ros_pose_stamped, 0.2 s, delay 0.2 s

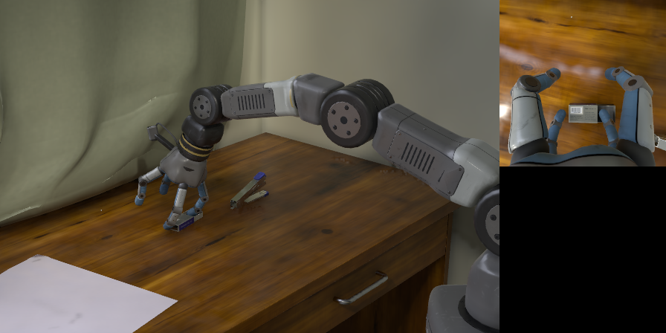R 532 -370 32, 40 -20 -89, -91 -21 -36, 84, tips 0 -50 124, 49 0 123, 0 48 123, -49 0 123. Camera 437 1030 631, -4 -94 -35, -100 4 -1
pose: {position: {x: 0.5319, y: -0.3697, z: 0.0318}, orientation: {x: -0.744, y: 0.626, z: -0.227, w: 0.053}}
gripper: {position: 0.0844}
thumb: {thumb_x: 0.0000, thumb_y: -0.0495, thumb_z: 0.1235}
index: {index_x: 0.0495, index_y: 0.0000, index_z: 0.1233}
middle: {middle_x: 0.0000, middle_y: 0.0482, middle_z: 0.1231}
ring: {ring_x: -0.0494, ring_y: 0.0000, ring_z: 0.1233}

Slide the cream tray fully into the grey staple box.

pose: {position: {x: 0.5307, y: -0.3681, z: 0.0312}, orientation: {x: -0.744, y: 0.626, z: -0.226, w: 0.054}}
gripper: {position: 0.0720}
thumb: {thumb_x: 0.0000, thumb_y: -0.0437, thumb_z: 0.1235}
index: {index_x: 0.0422, index_y: 0.0000, index_z: 0.1233}
middle: {middle_x: 0.0000, middle_y: 0.0404, middle_z: 0.1230}
ring: {ring_x: -0.0421, ring_y: 0.0000, ring_z: 0.1233}
